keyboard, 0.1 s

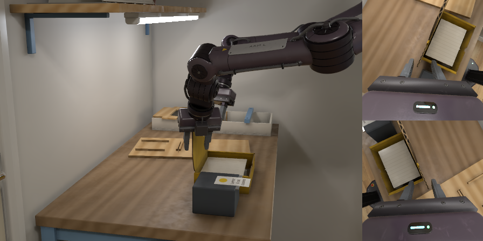R 100 363 1484, -26 88 -41, -84 0 54, 46. L 42 363 1222, -6 87 48, 99 0 13, 46. Base. Camera 509, 0 23 97, 100 0 0

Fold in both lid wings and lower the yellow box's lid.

-
